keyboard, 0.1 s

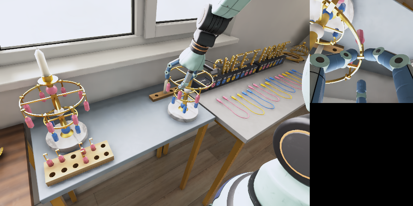R 127 358 584, -21 97 11, -87 -13 -48, 42, tips 0 -15 146, 12 5 146, -51 30 147. Base. Camera 574, 4 62 78, 100 -7 0

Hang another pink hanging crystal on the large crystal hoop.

> x3
